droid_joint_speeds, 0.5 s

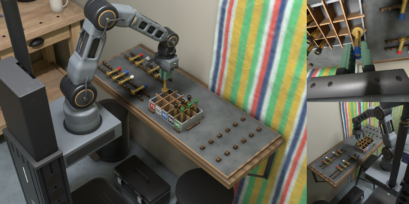R joints 10 16 113 0 52 -9, 455 -71 173, -2 0 -100, 1 100 0, 15. Torso joints 541. Base. Camera -535 -1077 1216, 51 56 -65, 74 -67 1

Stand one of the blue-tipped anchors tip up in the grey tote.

[0.33, 0.23, -0.35, 0.00, 0.12, -0.33, 0.90, 0.000, 0.000, 0.000, 0.000]
